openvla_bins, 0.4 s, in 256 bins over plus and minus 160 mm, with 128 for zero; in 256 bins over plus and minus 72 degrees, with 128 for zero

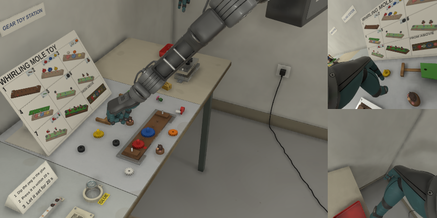R 88 -503 1798, -21 91 36, -14 -39 91, 72, tips 15 -12 123, 16 105 124, 6 44 75, -10 40 66. L -164 44 1287, -12 73 67, 97 -7 25, 9, tips 15 -30 124, 15 -64 125, 6 -43 74, -10 -40 66. Base. Camera 862, 1 -80 -59

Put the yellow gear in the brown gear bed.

128 128 128 128 128 128 191 128 128 128 128 128 128 128 128 128 128 128 128 107 128 128 122 152 143 27 128 128 128 128 128 128 128 128 128 128 128 128 128 128 128
